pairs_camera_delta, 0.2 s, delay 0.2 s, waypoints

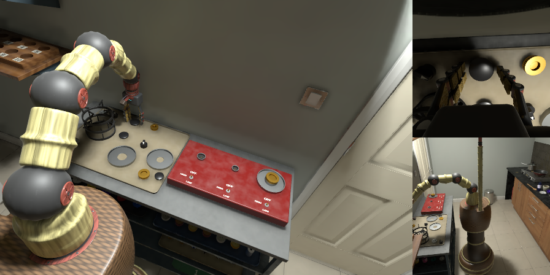R -400 -99 1321, -14 72 68, 94 31 -14, 71. Base. Camera 912, 14 -72 -68

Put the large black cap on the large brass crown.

position x=+0 y=+0 z=+0 rotation rx=+0.5 ry=-0.3 rz=+0.1 grip=-24 | base forward=+0 left=-1 turn_left=+0.0
